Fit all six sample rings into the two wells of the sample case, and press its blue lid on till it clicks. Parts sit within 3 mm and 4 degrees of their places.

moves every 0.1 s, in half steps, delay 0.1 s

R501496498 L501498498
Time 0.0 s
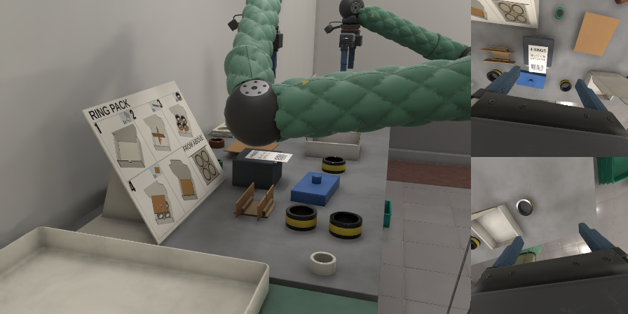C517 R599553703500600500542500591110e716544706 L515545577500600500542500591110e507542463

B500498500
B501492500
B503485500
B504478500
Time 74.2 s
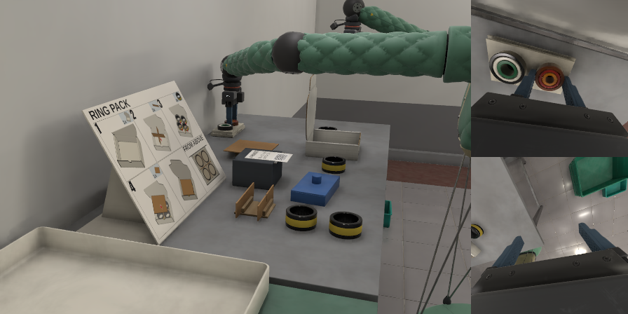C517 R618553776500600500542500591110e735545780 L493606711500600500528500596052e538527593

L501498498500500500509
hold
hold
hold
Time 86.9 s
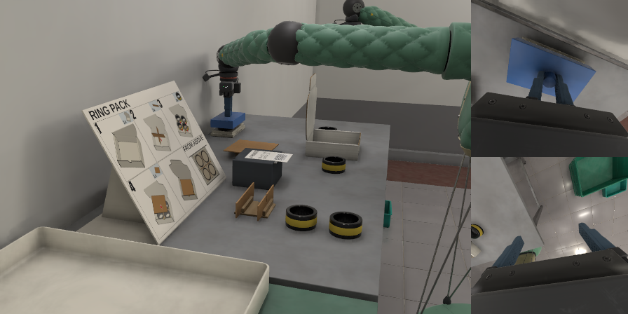C517 R618553776500600500542500591110e735544780 L490596702500600500518500598023e534520583

L501506498
L501508498
L501506498
L501506496
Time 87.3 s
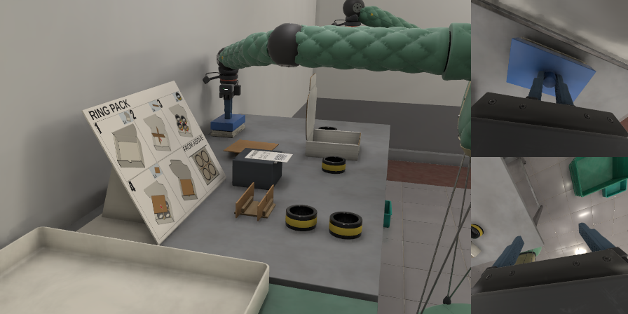C517 R618553776500600500542500591110e735544780 L490599702500600500518500598023e534521583

L501506496
L501506498
L501506498
L501506498
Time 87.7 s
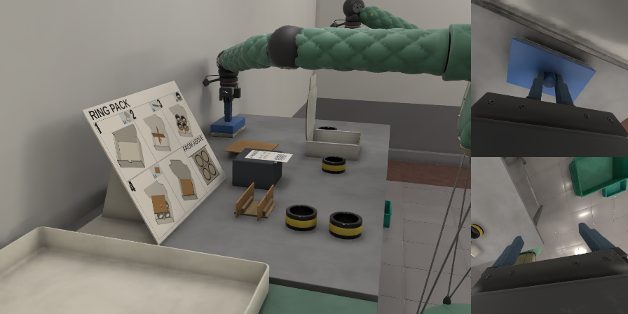C517 R618553776500600500542500591110e735544780 L490601702500600500518500598023e534523583

L501506498
L501510498
L501514498
L501520498
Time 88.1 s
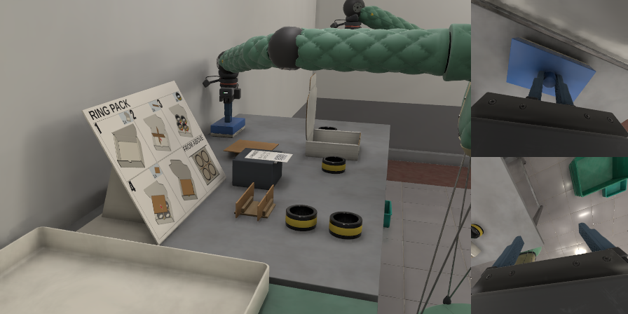C517 R618553776500600500542500591110e735544780 L490602702500600500518500598023e534523584

L501524498
L501496498
hold
hold
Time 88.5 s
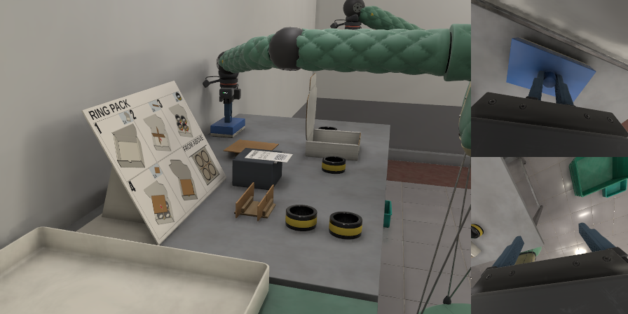C517 R618553776500600500542500591110e735545780 L490602702500600500518500598023e534524584

hold
hold
hold
L501498498500500500516
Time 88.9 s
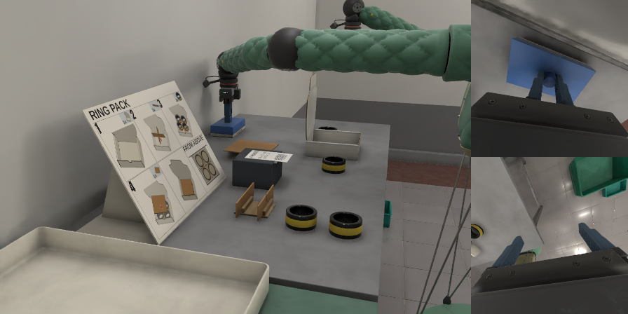C517 R618553776500600500542500591110e735545780 L490602702500600500518500598023e534524584

hold
hold
hold
L503498497
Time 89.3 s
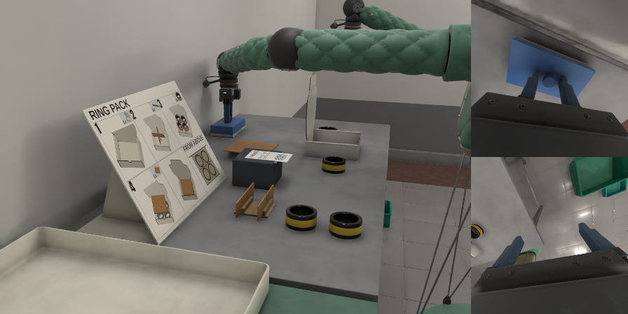C517 R618553776500600500542500591110e735544780 L490602702500600500518500598039e534524584

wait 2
L501494498
L501482498
L503462497
L511434493e504478507
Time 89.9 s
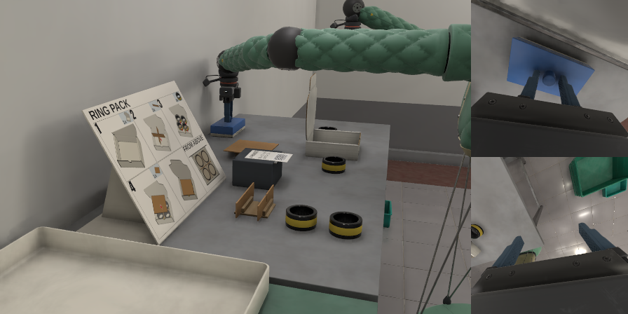C517 R618553776500600500542500591110e735544780 L490600702500600500518500598039e534523584

L519414486e501460498
L532420481
L539442477
L532464481
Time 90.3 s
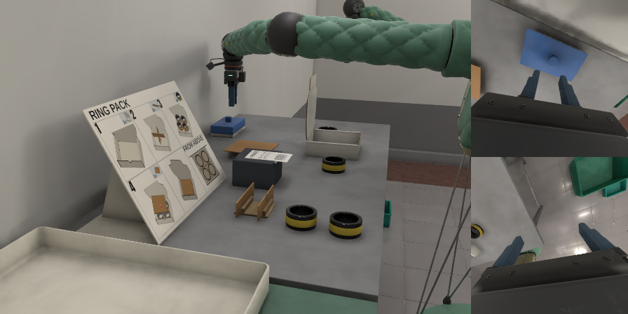C517 R618553776500600500542500591110e736544780 L495584699500600500518500598039e533514578

L519478486
L510492491
hold
hold
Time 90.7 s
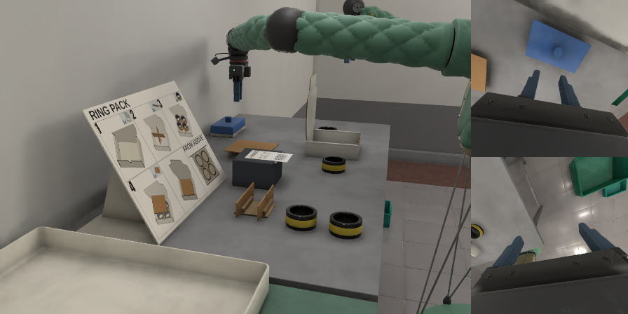C517 R618553776500600500542500591110e735544780 L499581697500600500518500598039e531511574

hold
hold
hold
hold
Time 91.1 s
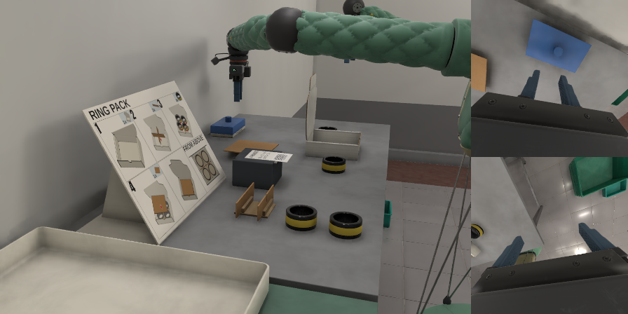C517 R618553776500600500542500591110e735544780 L499581697500600500518500598039e531511574

hold
hold
hold
hold
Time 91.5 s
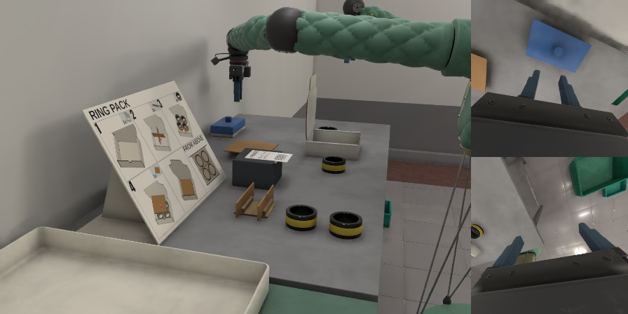C517 R618553776500600500542500591110e735544780 L499581697500600500518500598039e531511574

done
